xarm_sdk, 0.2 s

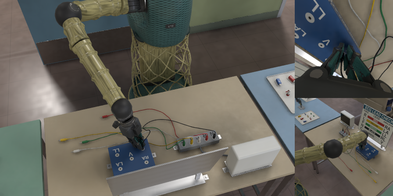R 888 -335 71, 21 22 -95, -68 73 2, 11. Camera 1608 -418 1275, -63 12 -77, 21 98 -3
arm.set_servo_cartesian([887.6, -335.4, 70.7, 179.0, 17.6, -137.5])
arm.set_gripper_position(86)

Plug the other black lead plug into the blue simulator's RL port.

arm.set_servo_cartesian([887.0, -335.7, 71.1, 179.0, 17.1, -137.4])
arm.set_gripper_position(170)
